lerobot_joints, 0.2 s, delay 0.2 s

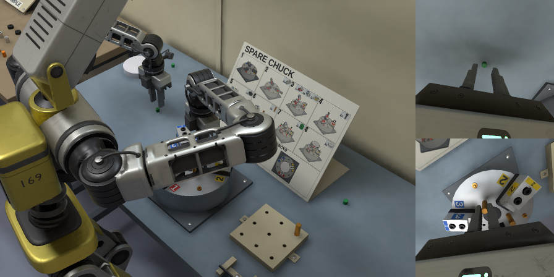R joints 100 25 -104 108 -85 79 -92, 385 -53 125, 0 -1 -100, -10 -100 1, 13. L joints 94 58 -113 104 -93 70 -124, 426 281 46, 0 0 -100, 17 -99 0, 32. Torso joints 415. Base. Camera -145 -853 1032, 41 61 -68, 82 -57 -1
{"right_j1.pos": 99.5, "right_j2.pos": 24.6, "right_j3.pos": -103.5, "right_j4.pos": 108.0, "right_j5.pos": -84.6, "right_j6.pos": 78.9, "right_j7.pos": -92.5, "right_grip.pos": 11, "left_j1.pos": 93.6, "left_j2.pos": 57.7, "left_j3.pos": -112.6, "left_j4.pos": 104.0, "left_j5.pos": -92.9, "left_j6.pos": 70.3, "left_j7.pos": -124.0, "left_grip.pos": 29, "t1.pos": 414.8, "forward.pos": 0.0, "left.pos": 0.0, "turn_left.pos": 0.0}

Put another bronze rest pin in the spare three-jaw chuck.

{"right_j1.pos": 98.8, "right_j2.pos": 24.5, "right_j3.pos": -104.0, "right_j4.pos": 108.1, "right_j5.pos": -85.5, "right_j6.pos": 78.3, "right_j7.pos": -92.2, "right_grip.pos": 0, "left_j1.pos": 93.6, "left_j2.pos": 57.7, "left_j3.pos": -112.6, "left_j4.pos": 104.0, "left_j5.pos": -92.9, "left_j6.pos": 70.3, "left_j7.pos": -124.0, "left_grip.pos": 29, "t1.pos": 414.7, "forward.pos": -0.1, "left.pos": 0.0, "turn_left.pos": 0.0}
